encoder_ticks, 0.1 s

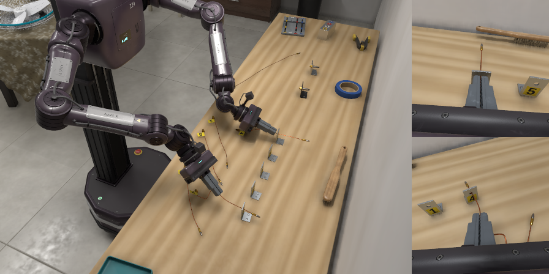R joints 65 64 -87 96 -21 -43 -70, 649 -366 73, 76 -22 -61, -28 -96 -1, 1. L joints 79 6 -123 65 -11 -56 -47, 719 8 44, 93 4 -35, 4 -100 0, 1. Torso joints 724. Base. Camera 906 -1025 951, -30 67 -68, 91 41 0
2786,2778,1058,3136,1811,1556,1251,1,2950,2117,649,2788,1922,1410,1513,1,724,0,0,2048

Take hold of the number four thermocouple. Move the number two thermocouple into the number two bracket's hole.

2785,2782,1057,3141,1815,1553,1250,1,2950,2118,649,2788,1922,1411,1513,3,724,0,0,2048
